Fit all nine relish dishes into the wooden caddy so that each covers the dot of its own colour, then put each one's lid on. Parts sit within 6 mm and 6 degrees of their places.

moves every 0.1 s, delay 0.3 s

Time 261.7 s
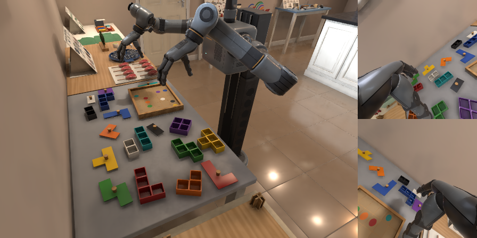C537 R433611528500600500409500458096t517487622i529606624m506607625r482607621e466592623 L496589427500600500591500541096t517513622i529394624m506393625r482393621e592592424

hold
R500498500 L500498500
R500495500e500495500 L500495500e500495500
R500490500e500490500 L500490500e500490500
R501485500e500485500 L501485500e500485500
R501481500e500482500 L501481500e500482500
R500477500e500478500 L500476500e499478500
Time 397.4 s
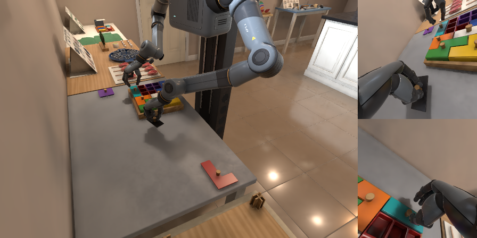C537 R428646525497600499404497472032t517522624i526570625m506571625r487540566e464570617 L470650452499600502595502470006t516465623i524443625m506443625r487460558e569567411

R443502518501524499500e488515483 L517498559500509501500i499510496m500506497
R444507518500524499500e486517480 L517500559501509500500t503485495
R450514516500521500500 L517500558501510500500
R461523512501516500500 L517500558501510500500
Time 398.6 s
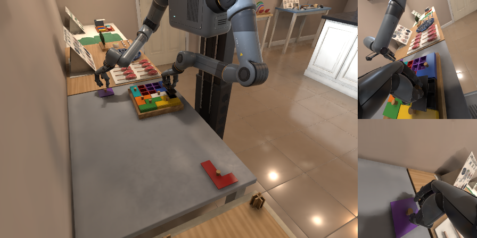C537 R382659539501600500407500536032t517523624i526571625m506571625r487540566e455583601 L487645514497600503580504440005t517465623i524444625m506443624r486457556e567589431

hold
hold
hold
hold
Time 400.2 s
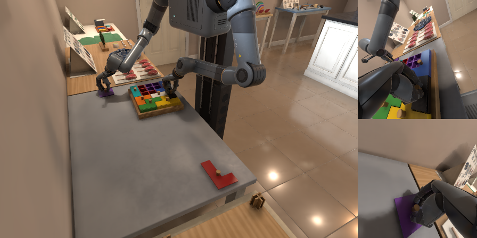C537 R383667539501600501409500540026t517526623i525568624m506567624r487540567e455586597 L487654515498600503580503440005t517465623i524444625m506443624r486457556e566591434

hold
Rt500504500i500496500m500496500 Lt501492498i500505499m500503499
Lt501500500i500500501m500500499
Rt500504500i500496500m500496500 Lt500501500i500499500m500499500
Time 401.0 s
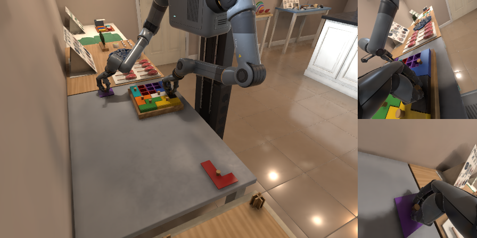C537 R383667539501600501409500540017t517530623i525564624m506563624r487540567e455586597 L487654515498600503580503440008t516466624i524442625m506441625r486457556e566591434

Rt500499500i500495500m500495500 Lt501514500i501488500m500489500r500503506
Ri500501500m500495500 Lt501514499i501491499m500492500r500502507
Rt500503499i500499499m500499499 Lt501511499r500501506
Rt501511498i500497499m500499499r500500498 Li500499500r500500504
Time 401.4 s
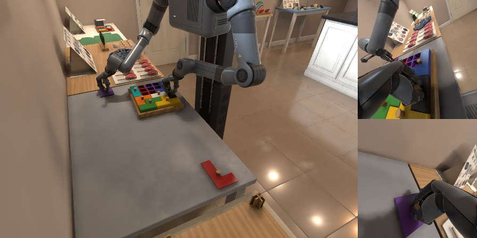C537 R383667539501600501409500540011t517532624i525560625m506558625r487540567e455586597 L487654515498600503580503440020t516471623i525435625m506435625r487458558e566591434

Rt501514497i500494499m500497498r500500497 Lt500497500
R500496500t501509498r500500497 L500498500t499494501i500501500r500500501
R500491500t501508498i499493498r500500497 L500494500r500500501
R500485500t501508497r500500497 L500488500
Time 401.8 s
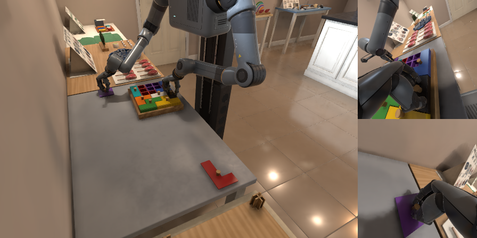C537 R383667539501600501409500540007t517535623i525560625m506557624r487540565e455586597 L487655515498600503580503440038t517483623i526429625m506429625r487460566e566591434

R500478500t501510497i499492497m500494498r500500497 L501482500e497497493
R504470500501498500500t501512496i499491497m500493497r500500497 L504481490t500499500
R513462499501493500500t501513496r500500497 L510485473500498500500
R526462499500486500500t501514496i499491497e507475530 L516490457500496500500
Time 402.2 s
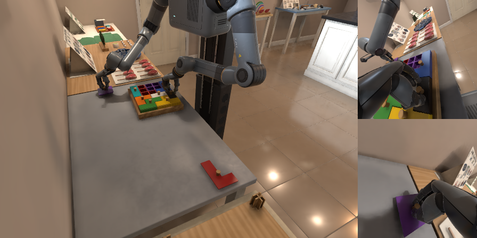C537 R383662539501600500409500540006t517535623i525559625m506556624r487540562e455585598 L487651515498600503580503440032t517478624i526429624m506429625r487460566e566590433

R542468499500477500500r500501498e512466538 L521495446500495500500
R552479500500472501500e516461538 L522498441500495500500
R556491500500470501500r500501499e516460534 L522500440499495500500
R555499500500469500500 L522500439499495499500
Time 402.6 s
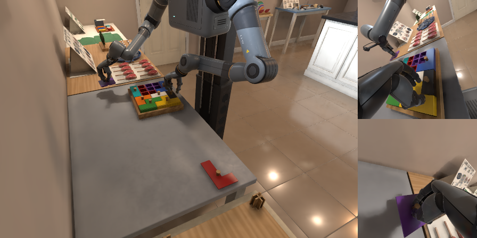C537 R393646539500600501402500521005t517535623i525558625m506555624r487540558e458574611 L493645498498600503583503444031t517477624i526429624m506429625r487460567e576578422

R554502500500469499500r500501499 L521500439500495499500
R554501500500469500500 L521500439500495500500
R556501501499469500500e507464515 L522500439499494500500
R557502501499469499500 L522500440499494500500
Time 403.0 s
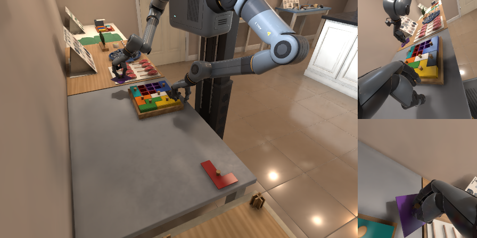C537 R414643539498600501402499482005t517535623i525558625m506555624r487541557e463562621 L502645475498600502586503449031t517477624i526429624m506429625r487460567e586561415

R556502501499469499500 L522500440500495500500
R552503501499470500500 L521500439500495499500
R548506502500472500500 L521500439500495499500
R538509502500478499500e502493502 L521500439499495500500
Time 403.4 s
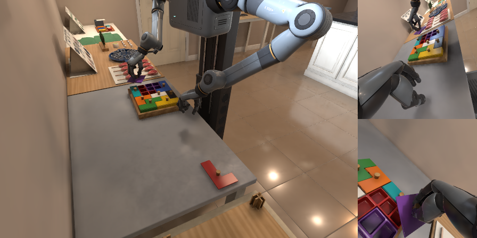C537 R437643539498600500420498440005t517535623i525558625m506555624r487542557e466547628 L511645449498600502590503456031t517477624i526430624m506429625r487460567e594540413

R526512501499485499500e503502500 L522500440499495500500
R515512501499491499500 L521500440500495500500
R507507501 L521500440500494500500
R501503500 L521501440499495499500
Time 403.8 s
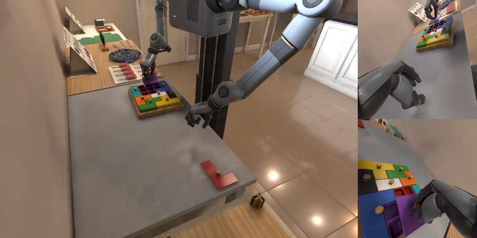C537 R457646539498600498448497414005t517536623i525558625m506555624r487542557e470542630 L522645420498600502593502464031t517477624i526430624m506429625r487460567e596526414

L521504440499495499500
L520512446500495500500
L516522456500496500500
L511526470
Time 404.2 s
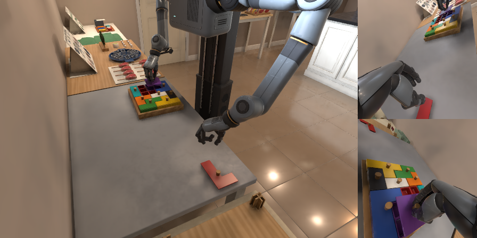C537 R458648540499600498451497413005t517536623i525558625m506555624r487542557e471544630 L531645394499600501596501471031t517477624i526430624m506429625r487460567e594526413

L506525484499499499500
L502518493499499499500
L500509499
hold
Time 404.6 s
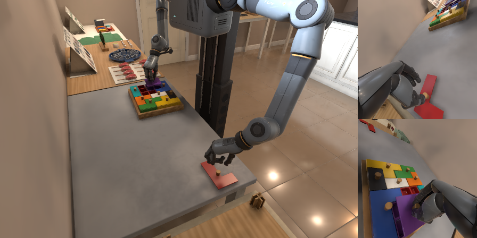C537 R458648539499600498451497413005t517536623i525558625m506555624r487542557e470544630 L537656380499600502597502475031t517477624i526430624m506429625r487460567e591538411

hold
L501500500
hold
hold
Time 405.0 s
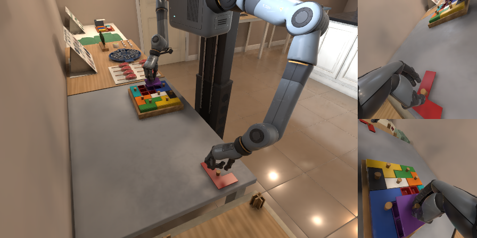C537 R458648540499600498451497413005t517536623i525558625m506555624r487542557e470544630 L537658380499600501597501475031t517477624i526430624m506429625r487460567e591540411

hold
R500501501499497501500 L499504500t500497500i500502500m500503500
R501503502499494502500 L499508500500501500500i500501500m500501500
R501507503499495501500 L500511500t501492499i500503500m500504499r500500498
R501509501 L500513500t500499500i500500501m500501500r500500501
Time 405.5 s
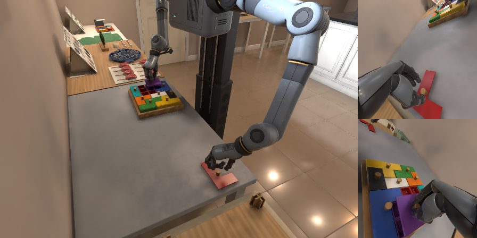C537 R458648539499600498451497413005t517536623i525558625m506555624r487542557e470544630 L537658380499600501597501475031t517477624i526430624m506429625r487460567e591540411

R500510500 L500513500t500495499i500503500m500503499r500500499
R500509500 L500511500t500503501i500501500m500499501r500500501
R499508501 L500507500
R499507500 L500504500i500499500
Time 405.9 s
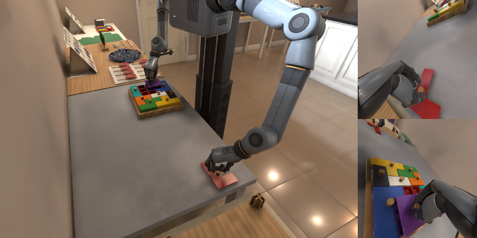C537 R459651540497600496457495410005t517536623i525558625m506555624r487542557e474546630 L537663380499600501597501474024t517472623i525431625m506432624r487460566e589545411

R500507500t503513495i499490496m500495498r500501500 Lt500501500
R500505500
R500502500
hold
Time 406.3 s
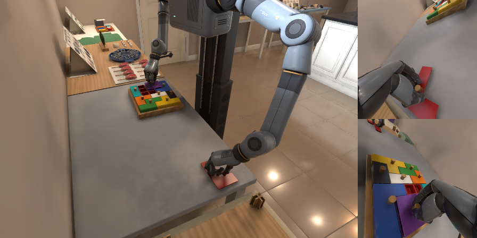C537 R458655540497600496457495410005t517536623i525558625m506555624r487542557e476549629 L537666380499600501597501474026t517474624i525432625m506432625r487460567e588547411

hold
Rt501507498i500495498m500498499 Lt500494500i500505500m500506500
Rt500500501i500499500m500501500
Rt500499500i500501500 Lt500495500i499505500m500506500
Rt500498500i500501500m500502500 Lt500495500i499505500m500506500
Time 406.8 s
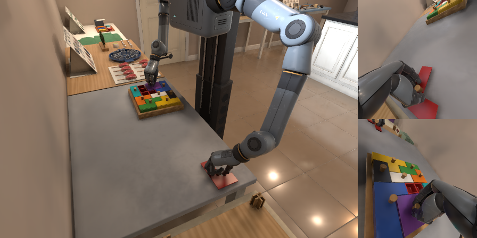C537 R458656540497600496457495410005t517535623i524558624m506554624r486543557e476550629 L537666380499600501597501474026t517474624i525432625m506432625r487460567e588547411

R500501500t500498500i500502500m500502500 Lt500495500i499505500m500506500
Rt500497500i500502500m500503500 Lt500495500i499506500m500506500
Rt500490500i501509500m500512500r500499504 Lt500498499i500502499m500502499
Rt500485500i501509500m500514500r500499505 Lt500492497i500504498m500504497r500500499
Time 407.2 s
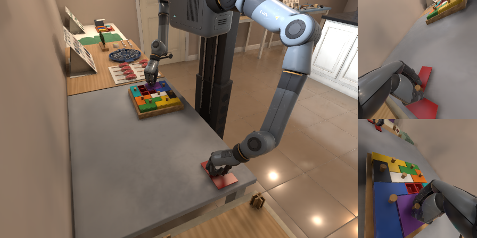C537 R458656540497600496457495410009t517534623i525560625m506557624r486543557e476550629 L537666380499600501597501474011t517467624i525439625m506440625r487460567e588547411

Rt500484500m500510500r500499505 Lt501486495i500506497m500506496r500500497
Rt500487500r500499505 Lt502483494i499507497m500507496
Rr500499504 Lt502485495r500500497
Rt499495501r500499504 Lm500507497r500500497
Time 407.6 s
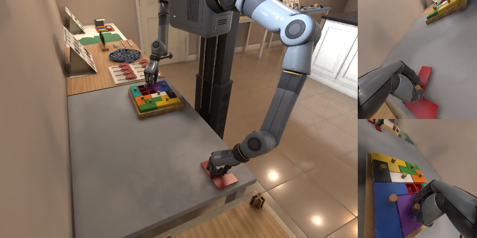C537 R458656540497600496457495410028t517524623i526569625m506569624r487542561e476550629 L537666380499600501597501474007t517466624i525441624m506442625r487460566e588547411

R500498501t499497501 L500497500r500500497
R500494501t499499501 L500492500r500500497
R500488500t500504501e492489502 L500485500
R501482499t500508500 L500478500r500499497
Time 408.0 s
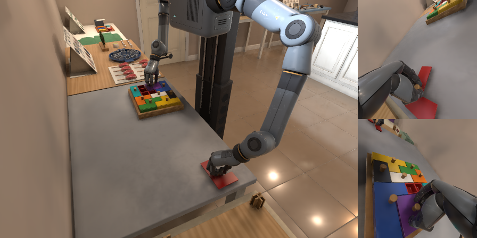C537 R458656540497600496457496410038t517516623i526570625m506571624r487541565e476550629 L537666380499600501597501474005t517464623i525442624m506443624r487460563e588547411

R497475498 L498470504
R491466497 L494463511
R480463492501499499500t500502500 L486463524r500499499
R467466485 L477470538
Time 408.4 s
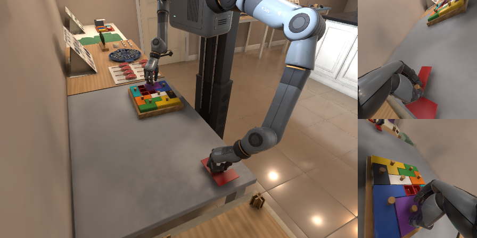C537 R459651540497600496457495410036t517518624i526570625m506571624r487541567e473545630 L537660380499600501597501474005t517464623i525441624m506443624r487459559e590542411

R455476480501498500500e448475481 L470481549501501501500
R449488478501498500500e454487479 L467491553
R449496478501498500500e463496481 L467498554
R453498479500498500500e470501481 L468500555
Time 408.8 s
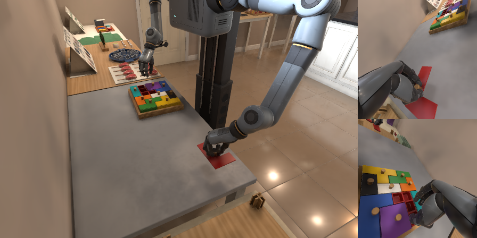C537 R448635535498600497458497409032t517523624i526570625m506571624r487541567e453529625 L529645392499600501597501474005t517464623i525441624m506442624r487458557e594526413

R456498481500498500500e476503484 L468500556
R456499482e479506485 L468500556
R456499481500499500500 L467500556
R455499480500499500500 L466500556501501501500
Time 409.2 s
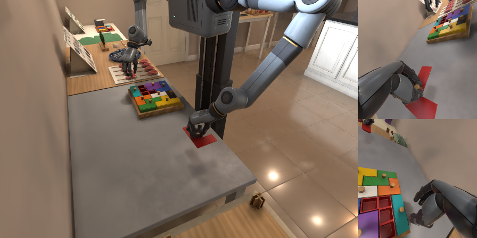C537 R427633526499600498461498408032t517523624i526570625m506571624r487541567e439529617 L515643416499600501596501474005t517464623i525441624m506442624r487458557e594529412

R458499481500498501500 L466500555
R462498483501499501500 L467500555
R470498487501499500500 L468500556
R479498490 L468499556
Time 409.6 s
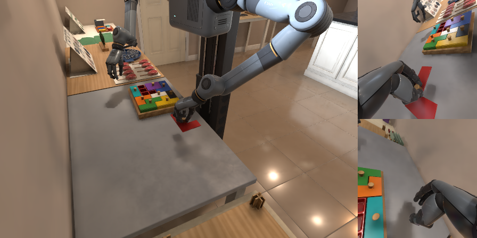C537 R410633519500600499463499407032t517523624i526570625m506571624r487541567e432531611 L502643437498600502596502473005t517463623i525441624m506442624r487458557e591539411

R487498494 L468499556
R494499498 L467499556500501501500e465550514
L467499556e460547518
L467500556e458545524
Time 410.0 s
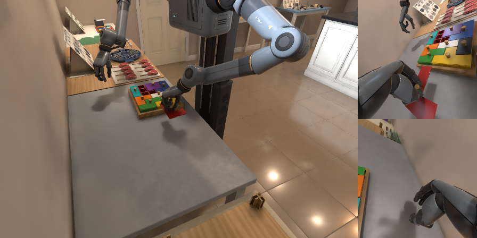C537 R397633513500600500465500406032t517523624i526570625m506571624r487541567e425532604 L486643463498600502596502473005t517463623i525441624m506442624r487458557e579565414

L467499556e457541530
L467499556e457536534
L468499556500501501500e456531537
L468499556e457525539
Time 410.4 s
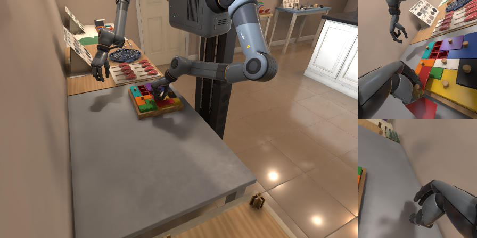C537 R396633512500600500465500406032t517523624i526570625m506571624r487541567e425532604 L473643484498600502596503472005t517463623i525442624m506442624r487458557e566580420

L469500553e460519540
L472501548e465513539
L477504538e473508532
L485507526501500502500e483504522
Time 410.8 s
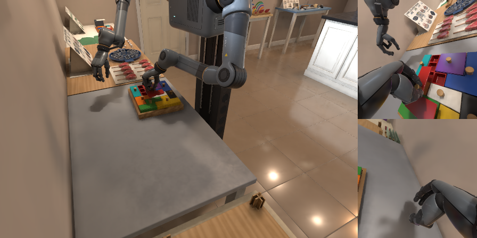C537 R396633512500600500465500406032t517523624i526570625m506571624r487541567e425532604 L457643511498600502596503472005t517463623i525442624m506442624r487458557e542595440

L492507514e492502513
L498504504
L500502500
hold
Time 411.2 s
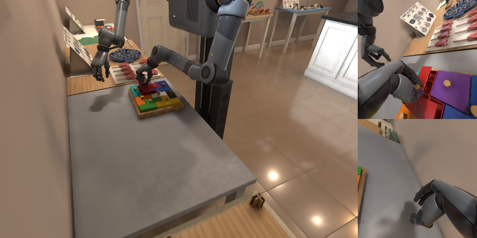C537 R396633513500600500465500406032t517523624i526570625m506571624r487541567e425532604 L449645525497600502596503472005t517463623i525442624m506442624r487458557e534597450

hold
hold
hold
hold
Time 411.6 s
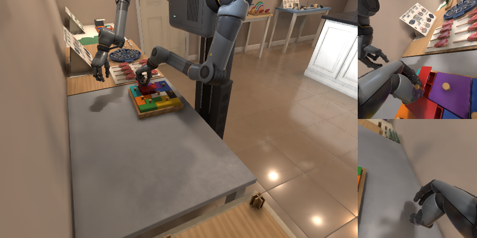C537 R396633512500600500465500406032t517523624i526570625m506571624r487541567e425532604 L448647527496600503596504472005t517463623i525442624m506442624r487458557e533598451

L502502500498501501500
L503504500497502503500
L502507500t501487496r500499499
L501509500499500501500
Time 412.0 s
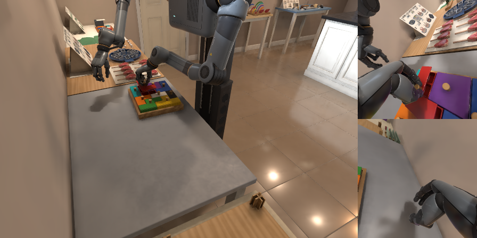C537 R396633512500600500465500406032t517523624i526570625m506571624r487541567e425532604 L448647527496600503596505472005t517463623i525442624m506442624r487458557e533598451

L501510500
L500509500
L500508500
L500507500
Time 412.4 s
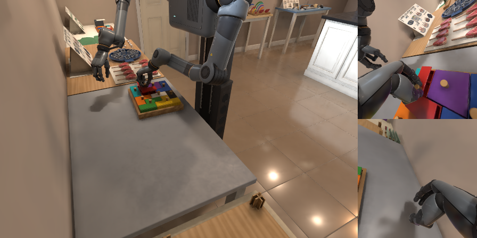C537 R396633512500600500465500406032t517523624i526570625m506571624r487541567e425532604 L448650526493600500595506470005t517463623i525442624m506442624r486457556e534598451

L501506500
L501505500
L500503500
hold
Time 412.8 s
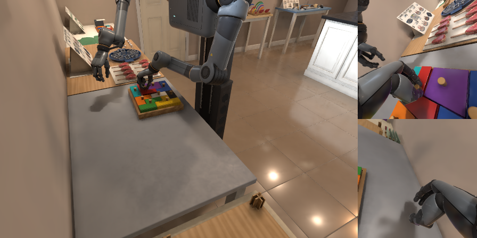C537 R396633512500600500465500406032t517523624i526570625m506571624r487541567e425532604 L448653527493600500595506470005t517463623i525442624m506442624r486457556e535598452

L500501499
hold
Lt500491497i500505499m500506498
Lt500497499i500502500m500502499
L500500500t500501500i500499500m500499500
Lt500501500
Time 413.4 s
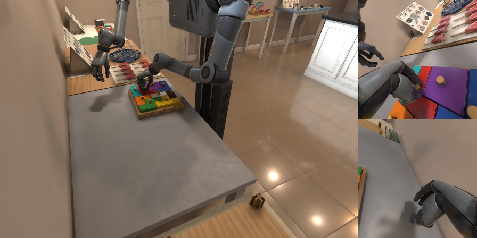C537 R396633512500600500465500406032t517523624i526570625m506571624r487541567e425532604 L448655527493600500595506470005t517463623i525442624m506442624r486457556e535599453

Lt500502500i500498500m500498500
Lt500503500i500498500m500498500
Lt500507500i501494499m500493499r500501502
L500496500t500514500i501489500m500488499r500501505
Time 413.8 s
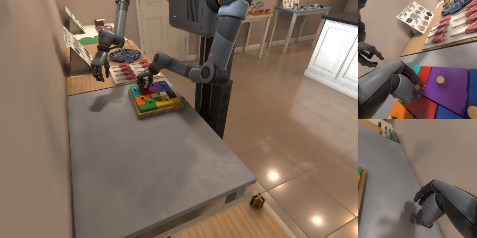C537 R396633512500600500465500406032t517523624i526570625m506571624r487541567e425532604 L448655527493600500595506470008t517465623i525439624m506440625r486457556e535599453

L500492500t499515501i501491501m500490500r500501505
L500485500t499508501i500496501m500496501r500501505
L500480498t500501500r500501505
L500476487500502499500t500498500m500501500r500501504
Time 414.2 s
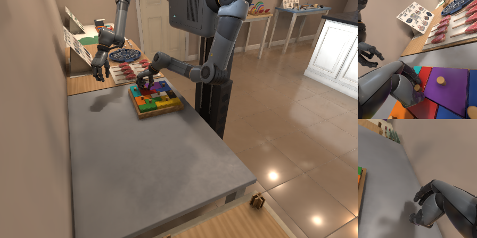C537 R396633512500600500465500406032t517523624i526570625m506571624r487541567e425532604 L448653527493600500595506470031t517477623i526430624m506429624r487458560e535598452

L501476474500505499500r500501503e498489470
L501482459500508499500t500499500
L501490448500510498500
L501495442500511498500
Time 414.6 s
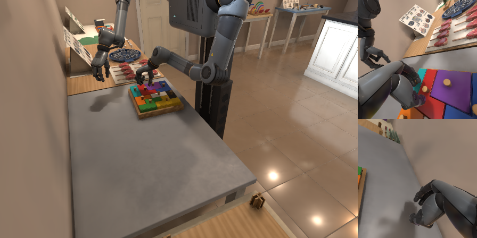C537 R396633513500600500465500406032t517523624i526570625m506571624r487541567e425532604 L449645523494600500595506468032t517478624i526429625m506429625r487459565e535598449

L501498442500511498500
L501499442500511498500
L501499442500510498500
L501499443500510498500e501455462
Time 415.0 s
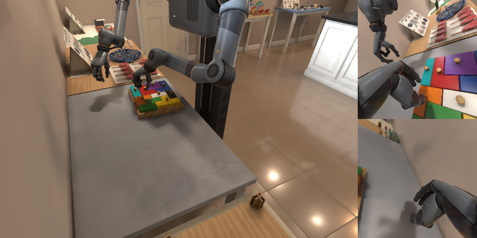C537 R396633512500600500465500406032t517523624i526570625m506571624r487541567e425532604 L450641498496600500588504452031t517477624i526429625m506430625r487460566e538585425

L501500445500510498500e498453467
L500499452500509499500e497458475
L501499462500507499500
L501500474499504498500
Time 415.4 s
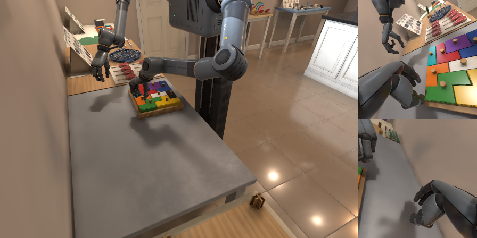C537 R396633512500600500465500406032t517523624i526570625m506571624r487541567e425532604 L450641474498600501579502439031t517477624i526429625m506430625r487460566e540566409

L500500484499503498500
L500500493
L500500497
hold
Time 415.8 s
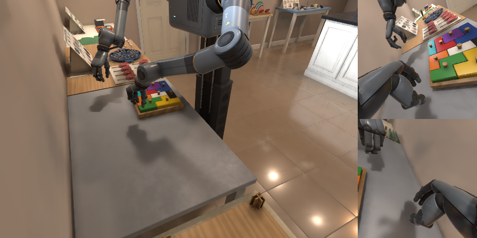C537 R396633512500600500465500406032t517523624i526570625m506571624r487541567e425532604 L451641461500600500574500433031t517477624i526429625m506430625r487460566e538555403

hold
hold
hold
hold
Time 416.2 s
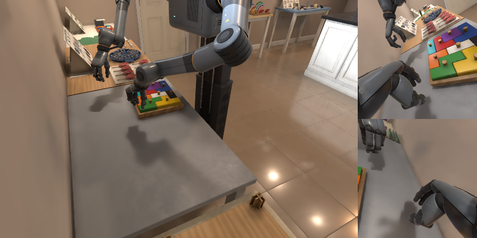C537 R396633512500600500465500406032t517523624i526570625m506571624r487541567e425532604 L451641460500600500574500433031t517477624i526429625m506430625r487460566e538555403

hold
hold
hold
hold
